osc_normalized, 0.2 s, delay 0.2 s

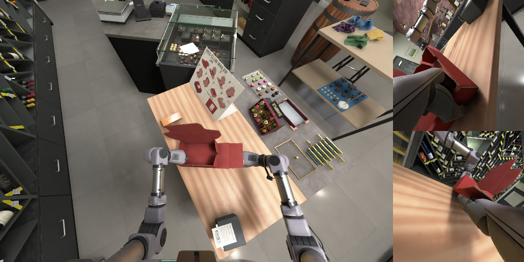R 361 -256 924, 5 21 -98, 23 95 21, 29, tips 56 104 74, 30 143 97, 5 153 102, -20 145 97, -44 122 86. L 399 89 907, 33 -14 -93, 22 97 -7, 8, tips 14 -32 125, 21 -56 125, 5 -53 122, -12 -43 56, -28 -40 51. Base. Head 0 66. Camera 219 0 1729, 41 0 -91, 0 -100 0

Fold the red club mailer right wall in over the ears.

[-0.047, -0.084, -0.054, -0.012, 0.008, -0.097, 0.39, 0.000, 0.000, 0.000, 0.000, 0.000, 0.000, 0.000, -0.001, 0.008, 0.000, 0.000, 0.000, 0.000, 0.000, 0.000, 0.000, 0.002, 0.019, 0.000, 0.000, 0.000, 0.55, 0.003, 0.038, -0.003, 0.007, -0.057, 0.003, 0.000, -0.054, 0.009, -0.001, 0.008, 0.029, -0.001, 0.010, 0.022, 0.000, 0.000, 0.000, 0.000, 0.000]
